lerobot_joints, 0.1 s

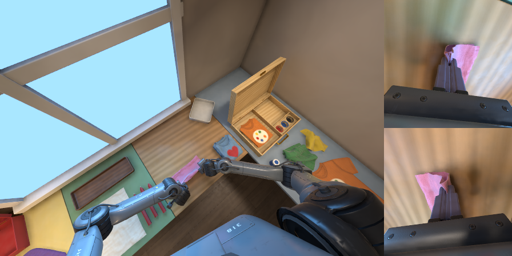R joints 0 35 -56 101 -20 -61 -25, 284 -132 59, 22 6 -97, -94 -26 -23, 2. L joints 37 20 -104 95 -52 -65 77, 232 58 59, 23 7 -97, 94 26 23, 3. Torso joints 636. Base. Head -25 67. Camera 213 -25 965, 36 -17 -92, -42 -91 0
{"right_j1.pos": 0.4, "right_j2.pos": 35.1, "right_j3.pos": -55.7, "right_j4.pos": 101.3, "right_j5.pos": -20.1, "right_j6.pos": -60.5, "right_j7.pos": -24.8, "right_grip.pos": 3, "left_j1.pos": 37.4, "left_j2.pos": 19.8, "left_j3.pos": -104.3, "left_j4.pos": 95.0, "left_j5.pos": -52.2, "left_j6.pos": -64.7, "left_j7.pos": 77.4, "left_grip.pos": 3, "t1.pos": 636.0, "forward.pos": 0.0, "left.pos": 0.0, "turn_left.pos": 0.0, "pan.pos": -24.6, "tilt.pos": 66.6}

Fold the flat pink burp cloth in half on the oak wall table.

{"right_j1.pos": 1.4, "right_j2.pos": 38.4, "right_j3.pos": -64.3, "right_j4.pos": 101.3, "right_j5.pos": -6.9, "right_j6.pos": -56.5, "right_j7.pos": -28.9, "right_grip.pos": 0, "left_j1.pos": 36.7, "left_j2.pos": 17.6, "left_j3.pos": -109.0, "left_j4.pos": 93.4, "left_j5.pos": -46.6, "left_j6.pos": -68.1, "left_j7.pos": 76.7, "left_grip.pos": 0, "t1.pos": 636.0, "forward.pos": 0.0, "left.pos": 0.0, "turn_left.pos": 0.0, "pan.pos": -24.6, "tilt.pos": 66.6}
